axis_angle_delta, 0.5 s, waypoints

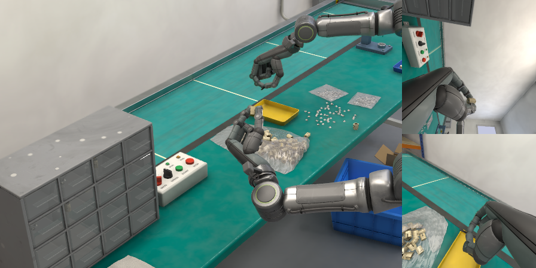R 566 -666 109, 11 23 -97, 87 -49 -2, 0, tips 21 48 128, 22 64 130, 8 54 75, -12 51 67, -27 50 60. L 653 -106 319, -33 -69 64, -74 62 28, 1, tips 18 -42 148, 19 -68 149, 8 -53 75, -12 -52 66, -26 -49 60. Camera 778 1273 1050, 0 -87 -50, -100 1 -3

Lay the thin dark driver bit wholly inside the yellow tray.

right position: -0.4 -2.5 -10.0; rotation: -0.92 0.36 -0.12 6.7; thumb: 0.1 0.8 -0.3; index: 0.3 -1.1 -0.8; middle: 0.0 0.0 0.0; ring: 0.0 0.0 0.0; little: 0.0 0.0 0.0
left position: 0.0 0.0 0.0; gripper: 0.0; thumb: 0.0 -0.8 -0.2; index: 0.1 0.9 -0.3; middle: 0.0 0.0 0.0; ring: 0.0 0.0 -0.1; little: 0.1 0.0 0.1
